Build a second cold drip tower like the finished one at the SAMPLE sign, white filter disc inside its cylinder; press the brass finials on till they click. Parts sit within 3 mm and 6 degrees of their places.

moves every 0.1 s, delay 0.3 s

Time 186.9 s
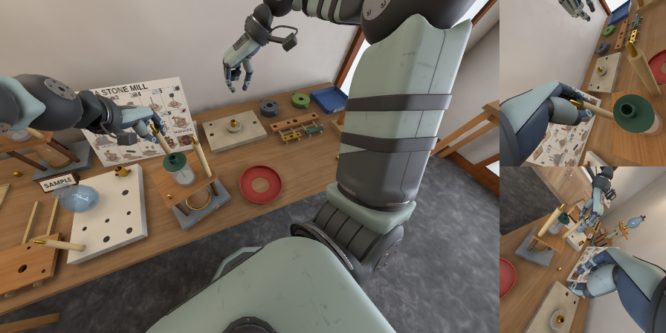C558 R495569356499600500403499474010t513523605i513555605m505536562r492534555e545514306 L444581320501600503478503402011t514465604i518440606m504444606r492466556e407524232 E468557

hold
Lt500500499i500498500m500498500
L500498499t500501500m500498500
L500492499t500505500i499495500m500494500
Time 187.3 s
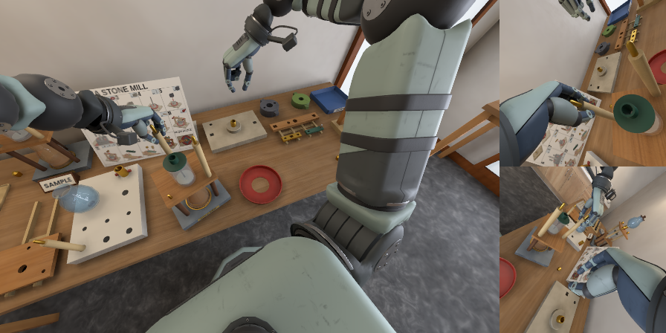C558 R495569356499600500403499474010t513523605i513555605m505536562r492534555e545514306 L444581320501600502478503402014t514467604i518439606m503443606r492466556e407524232 E468557

L500484498t499513500i501494499m501493499
L501477498t499517500i501492499m501491499
L501473498t499515500i502494499m501493499
L500471498i502497500m501496500
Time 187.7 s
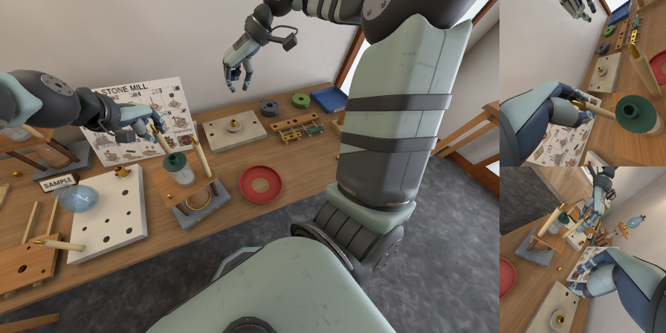C558 R495569356499600500403499474010t513523605i513555605m505536562r492534555e545514306 L444578320501600502478503402023t514472604i517435606m504438606r492466556e408522231 E468557

L497473496500499500500i501500500m501500500
L489478491500497500500t500502500i501502500m501502500
L480484484500495500500i500503500m500503500e495499486
L470494476500494500500i500503500m500502500e486504479
